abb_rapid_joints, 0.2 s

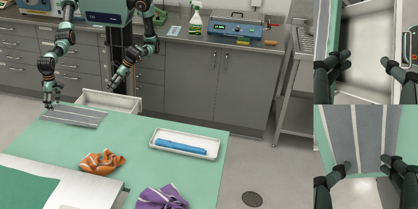R joints 49 -14 44 -8 -91 10, 649 -87 906, 5 3 -100, 100 0 5, 56, tips 0 -37 146, 12 36 147, -12 36 147. L joints -18 5 129 30 -86 2, 389 149 907, 36 -44 -82, -92 0 -40, 56, tips 0 37 145, 12 -36 146, -12 -36 146. Torso joints 780. Base. Camera 1935 838 1884, -81 -22 -55, -27 96 1
T_ROB_R: MoveAbsJ [49.3,-14.4,43.8,-7.9,-90.8,10.2], vmax, fine, tool0;
T_ROB_R: g_MoveTo 55.7;
T_ROB_R: Set_thumb [0.0,-37.0,145.6];
T_ROB_R: Set_index [11.5,35.7,146.7];
T_ROB_R: Set_middle [-11.5,35.8,146.9];
T_ROB_L: MoveAbsJ [-18.4,5.4,129.2,30.3,-86.0,1.9], vmax, fine, tool0;
T_ROB_L: g_MoveTo 55.7;
T_ROB_L: Set_thumb [0.0,37.1,145.3];
T_ROB_L: Set_index [11.5,-35.9,146.3];
T_ROB_L: Set_middle [-11.5,-35.5,146.3];
Set_torso [780.4];
Set_base [0.0,0.0,0.0];

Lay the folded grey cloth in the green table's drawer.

T_ROB_R: MoveAbsJ [49.2,-14.4,43.6,-7.9,-90.6,10.2], vmax, fine, tool0;
T_ROB_R: g_MoveTo 55.9;
T_ROB_R: Set_thumb [0.0,-37.1,145.6];
T_ROB_R: Set_index [11.5,35.0,146.6];
T_ROB_R: Set_middle [-11.5,35.1,146.9];
T_ROB_L: MoveAbsJ [-7.9,3.9,122.9,28.8,-93.8,3.8], vmax, fine, tool0;
T_ROB_L: g_MoveTo 55.9;
T_ROB_L: Set_thumb [0.0,37.3,145.3];
T_ROB_L: Set_index [11.5,-36.2,146.3];
T_ROB_L: Set_middle [-11.5,-35.6,146.2];
